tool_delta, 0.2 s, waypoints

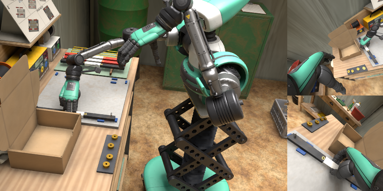R -228 804 1053, 0 100 0, -5 0 -100, 21, tips 15 30 125, 22 66 126, 3 66 127, -10 40 66, -21 39 59. L 27 433 846, 0 100 0, 98 0 18, 96, tips 15 12 123, 21 -106 124, 4 -106 125, -13 -107 122, -28 -104 102. Base. Camera 1701, 5 55 83, 100 -9 0

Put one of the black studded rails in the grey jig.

R501499501500500498485t500506498i500497499m501497499r500500500l500500500 L500500500 B500500500
